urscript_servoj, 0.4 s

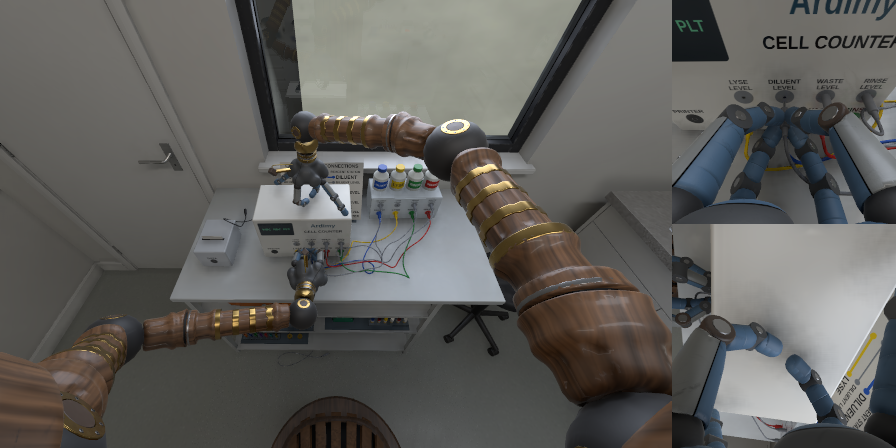R joints 2 87 -107 58 98 -73 85, 794 97 1071, -1 3 -100, 86 -51 -2, 13, tips 0 -16 163, 143 0 160, 0 16 163, -146 0 158. L joints 55 46 -131 108 -37 -74 -127, 657 95 925, 93 1 -38, 27 -71 65, 8, tips 0 14 179, 13 0 178, 0 -13 179, -15 1 178. Torso joints 516. Base. Head 0 50. Camera 115 2 1756, 64 0 -77, 0 -100 0
servoj([0.0359, 1.5270, -1.8610, 1.0058, 1.7146, -1.2768, 1.4911]) # right
rq_move(238) # right
set_thumb([0.000, -0.016, 0.163]) # right
set_index([0.143, 0.000, 0.160]) # right
set_middle([0.000, 0.016, 0.163]) # right
set_ring([-0.146, 0.000, 0.158]) # right
servoj([0.9560, 0.8028, -2.2779, 1.8797, -0.6384, -1.2846, -2.2161]) # left
rq_move(245) # left
set_thumb([0.000, 0.014, 0.179]) # left
set_index([0.013, 0.000, 0.178]) # left
set_middle([0.000, -0.013, 0.179]) # left
set_ring([-0.015, 0.001, 0.178]) # left
set_torso([0.516])
set_base([0.000, 0.000, 0.0000])
set_head([0.0014, 0.8743])

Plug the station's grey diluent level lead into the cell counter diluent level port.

rq_move(237) # right
set_index([0.146, 0.000, 0.157]) # right
servoj([0.9496, 0.8046, -2.2676, 1.8718, -0.6327, -1.2768, -2.2167]) # left
rq_move(255) # left
set_thumb([0.000, 0.008, 0.175]) # left
set_index([0.004, 0.000, 0.173]) # left
set_middle([0.000, -0.002, 0.173]) # left
set_ring([-0.005, 0.000, 0.173]) # left
